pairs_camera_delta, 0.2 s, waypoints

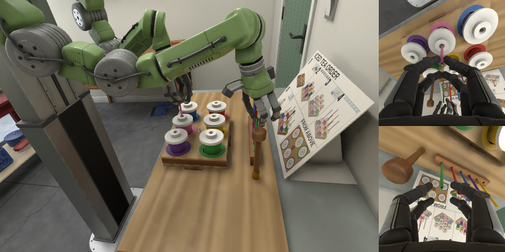R 214 -31 609, 37 73 57, -25 -51 82, 34, tips 18 -25 146, 18 25 147, -18 25 147, -18 -25 147. L -24 -92 732, 33 86 40, 58 -51 63, 3, tips 18 9 147, 18 -10 147, -18 -5 147, -18 8 146. Base. Camera 524, -12 -82 -55

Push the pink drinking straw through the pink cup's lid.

R: position x=+0 y=+3 z=+2 rotation rx=-0.1 ry=+0.0 rz=+0.3 grip=-9 thumb thumb_x=+0 thumb_y=+4 thumb_z=+0 index index_x=+0 index_y=-5 index_z=+0 middle middle_x=+0 middle_y=-5 middle_z=+0 ring ring_x=+0 ring_y=+5 ring_z=+0 | L: position x=+0 y=-1 z=+0 rotation rx=+0.2 ry=+0.2 rz=+0.3 grip=-2 | base forward=+0 left=+0 turn_left=+0.0
